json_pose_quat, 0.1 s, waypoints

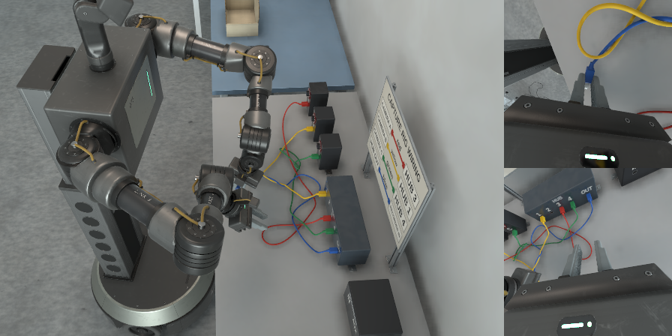R 505 -190 972, 64 16 -75, 10 -99 -12, 25. L 400 19 842, -25 8 -96, 92 -28 -26, 13. Base. Camera 567 -928 2139, -8 62 -78, 99 13 0
{"right": {"position": [0.505, -0.190, 0.972], "rotation": [0.076, -0.936, -0.027, -0.342], "gripper": 0.025}, "left": {"position": [0.400, 0.019, 0.842], "rotation": [0.107, -0.796, -0.590, 0.079], "gripper": 0.013}, "base": [0.000, 0.000, 0.000]}

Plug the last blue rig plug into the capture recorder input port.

{"right": {"position": [0.501, -0.178, 0.968], "rotation": [0.118, -0.930, 0.003, -0.347]}, "left": {"position": [0.410, 0.018, 0.848], "rotation": [0.104, -0.762, -0.633, 0.085], "gripper": 0.000}}
